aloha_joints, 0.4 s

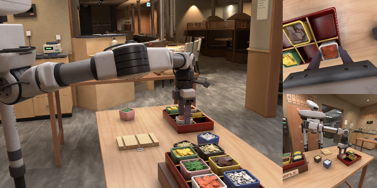R joints 17 101 -99 84 -78 83 52, 770 238 52, 0 -1 -100, 22 -98 1, 56. Torso joints 622. Base. Camera 631 -796 405, -3 97 -24, 100 2 -3
[0.296, 1.766, -1.733, 1.461, -1.358, 1.445, 0.914, 0.51, 0.622, 0.000, 0.000, 0.000]

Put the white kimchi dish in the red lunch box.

[0.296, 1.765, -1.734, 1.461, -1.359, 1.445, 0.914, 0.64, 0.622, 0.000, 0.000, 0.000]
